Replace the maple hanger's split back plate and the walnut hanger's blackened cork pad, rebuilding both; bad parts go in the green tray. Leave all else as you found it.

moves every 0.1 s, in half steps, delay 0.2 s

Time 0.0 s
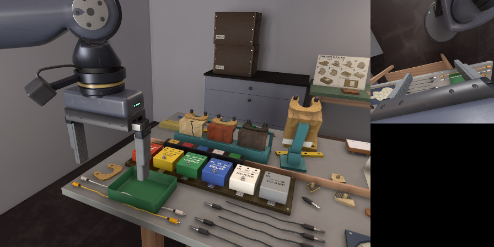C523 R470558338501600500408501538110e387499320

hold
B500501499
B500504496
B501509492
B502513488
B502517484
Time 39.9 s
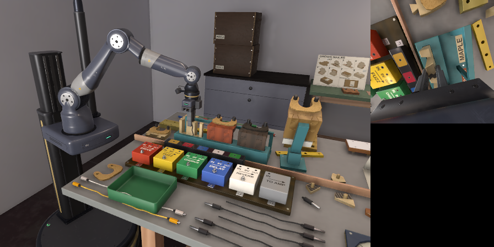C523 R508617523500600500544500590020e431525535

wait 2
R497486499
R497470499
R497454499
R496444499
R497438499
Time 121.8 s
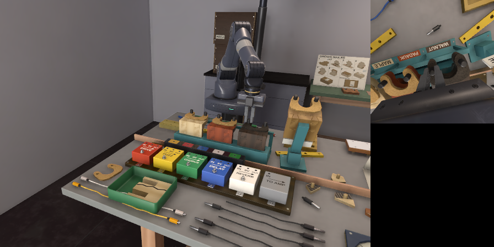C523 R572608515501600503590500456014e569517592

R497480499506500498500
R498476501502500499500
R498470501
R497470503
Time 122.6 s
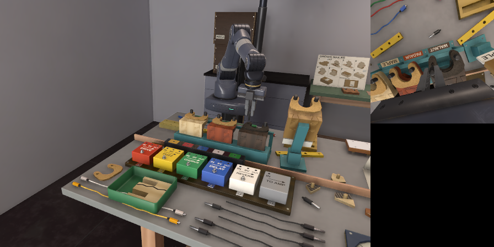C523 R571599514503599511590502456014e568519590

R489492512
R478486522
R456478540498500501500
R439476556496500501500
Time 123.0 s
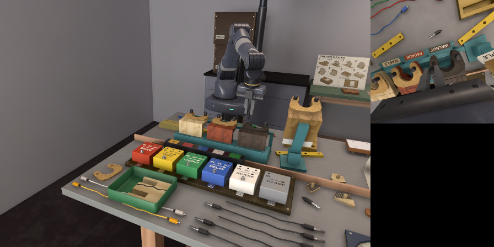C523 R570598515503599511590502456014e568519590

R426482569
R421494573498500501500
R421512571496500501500
R421524573
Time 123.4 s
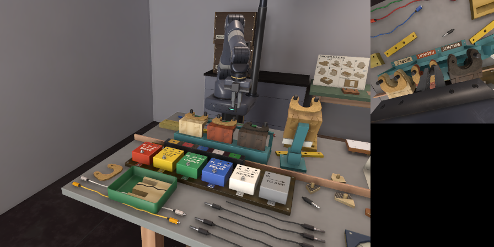C523 R554595529503600509590501456014e561507603

R421534573496500501500
R424540570
R426544567497500503500
R427546565497500503500
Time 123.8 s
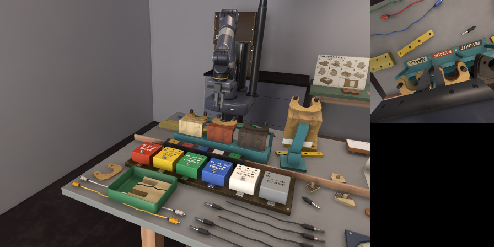C523 R539601542502600506590500456014e556502610

R427546567496500501500
R427546567
R427546567496500501500
R427548565
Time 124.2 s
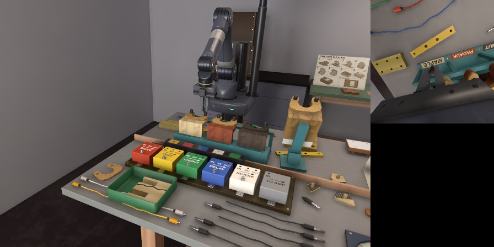C523 R523611557502600503590500456014e549500616

R427546565497500503500
R429546564
R439540556496500501500
R450532546
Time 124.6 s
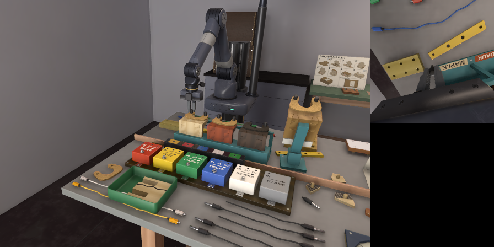C523 R505623573501600501590500456014e538502619

R467520532
R479512520
hold
hold
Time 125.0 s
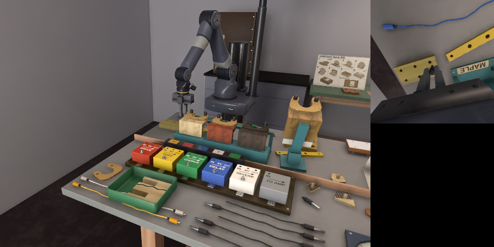C523 R497628580500600500590500456014e532504620

R501500502
hold
hold
R500498500
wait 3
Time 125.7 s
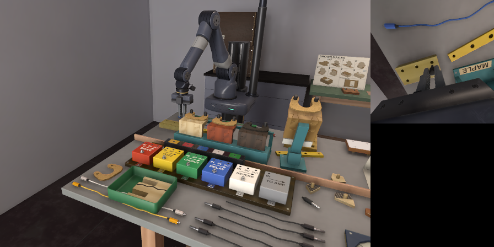C523 R496629580500600500590500456014e532504620

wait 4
R504508505
R506516511
R503520509
R500524506
R501526502
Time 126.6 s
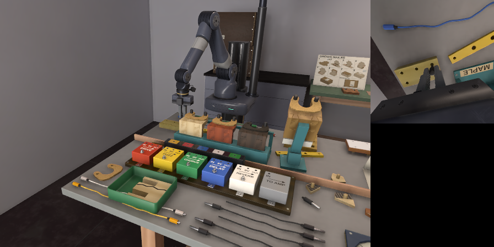C523 R497631581500600500590500456014e531504619

R501524502
R501520502
R501514502
R501508502
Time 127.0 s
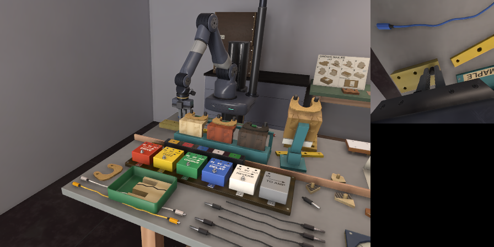C523 R497637582500600500590500456014e529507617

hold
hold
R500500500500502500510
hold
R501500502
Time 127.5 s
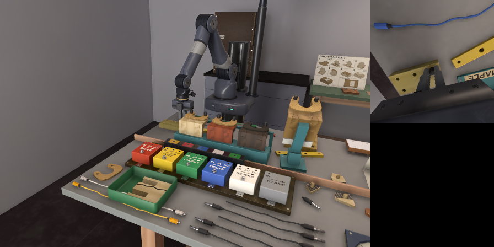C523 R497638582500600500590500456014e528508616

hold
hold
hold
R500484500
R502470499
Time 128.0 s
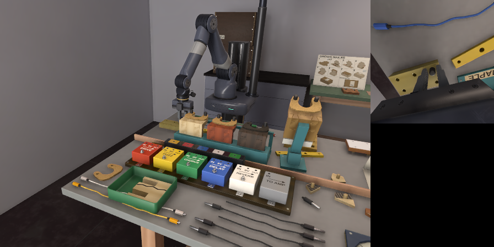C523 R497638582500600500590500456024e528508616

R514458491
R529452480500498500504
R550454462
R566460446
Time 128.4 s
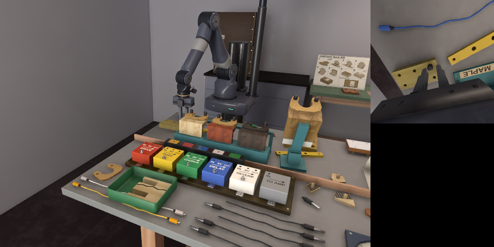C523 R500630579500600500590500456024e533504619

R578462438
R580462437
R580462437
R580462437
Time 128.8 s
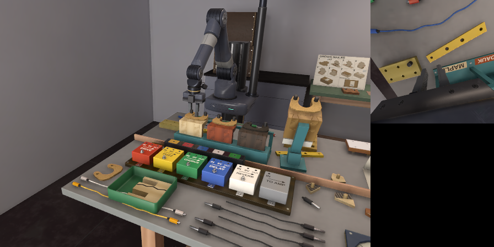C523 R514622568500600500590500456028e541501618

R578462438
R580460435
R578462436
R580462435
